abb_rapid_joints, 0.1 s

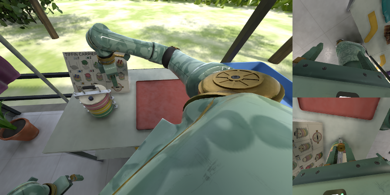R joints 73 44 -57 102 130 -139 -140, 483 -242 1035, 1 1 -100, -90 43 0, 24. L joints 2 6 -9 112 56 -136 61, 343 218 769, 0 0 -100, 0 -100 0, 110. Torso joints 356. Base. Head -50 52. Camera 109 -58 1386, 40 -47 -78, -76 -65 0
T_ROB_R: MoveAbsJ [73.2,43.6,-57.2,102.0,130.0,-139.3,-139.6], vmax, fine, tool0;
T_ROB_R: g_MoveTo 23.9;
T_ROB_L: MoveAbsJ [1.6,5.6,-8.7,111.9,55.8,-135.6,61.4], vmax, fine, tool0;
T_ROB_L: g_MoveTo 110.0;
Set_torso [355.8];
Set_base [0.0,0.0,0.0];
Set_head [-49.6,51.5];

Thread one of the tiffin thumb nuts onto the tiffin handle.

T_ROB_R: MoveAbsJ [73.1,43.8,-57.1,102.3,130.0,-139.2,-139.7], vmax, fine, tool0;
T_ROB_R: g_MoveTo 18.0;
T_ROB_L: MoveAbsJ [1.6,5.5,-8.8,112.0,55.7,-135.7,61.5], vmax, fine, tool0;
Set_base [19.3,17.4,-0.1];
